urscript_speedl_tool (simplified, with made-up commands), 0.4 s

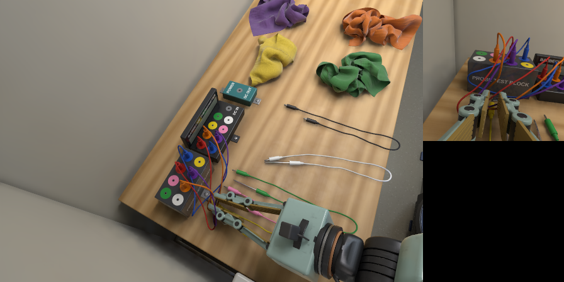R -60 575 135, -80 41 44, 48 0 88, 17. Base. Camera 615, -13 87 48, 99 14 0

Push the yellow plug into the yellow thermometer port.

speedl(in_tool([-0.027, 0.000, 0.013, 0.01, 0.00, 0.00]), a=5)
rq_move(230)
set_base([0.000, 0.000, 0.000])
